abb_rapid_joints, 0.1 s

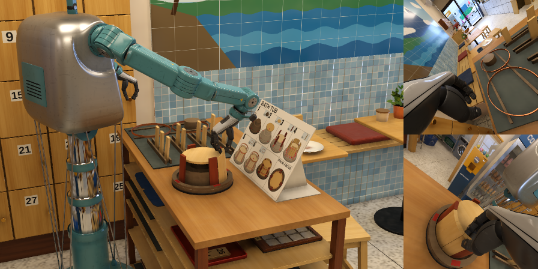R joints 44 54 -52 51 87 -103 -154, 343 -488 132, 4 -1 -100, -82 57 -3, 7, tips 15 35 124, 21 56 125, 4 56 125. L joints 29 55 -49 111 31 -59 44, 450 266 176, 0 0 -100, -99 15 0, 20, tips 15 -29 125, 21 -64 126, 4 -64 125. Torso joints 499. Base. Camera -1007 -1823 864, 64 69 -33, 73 -68 -1
T_ROB_R: MoveAbsJ [44.0,53.6,-52.0,51.4,86.9,-103.1,-154.3], vmax, fine, tool0;
T_ROB_R: g_MoveTo 6.7;
T_ROB_R: Set_thumb [15.2,34.6,124.0];
T_ROB_R: Set_index [21.1,56.3,125.2];
T_ROB_R: Set_middle [3.9,56.2,125.0];
T_ROB_L: MoveAbsJ [29.0,54.6,-48.9,111.2,31.0,-58.9,43.7], vmax, fine, tool0;
T_ROB_L: g_MoveTo 19.7;
T_ROB_L: Set_thumb [15.0,-29.4,124.8];
T_ROB_L: Set_index [20.9,-64.1,125.5];
T_ROB_L: Set_middle [3.8,-64.1,125.4];
Set_torso [499.0];
Set_base [0.0,0.0,0.0];

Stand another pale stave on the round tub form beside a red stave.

T_ROB_R: g_MoveTo 8.5;
T_ROB_R: Set_thumb [15.3,33.4,124.0];
T_ROB_R: Set_index [21.1,57.7,125.3];
T_ROB_R: Set_middle [3.9,57.7,125.1];
T_ROB_L: Set_thumb [15.1,-29.1,124.9];
T_ROB_L: Set_index [20.9,-64.3,125.5];
T_ROB_L: Set_middle [3.8,-63.9,125.4];
Set_base [-0.1,-0.2,0.0];
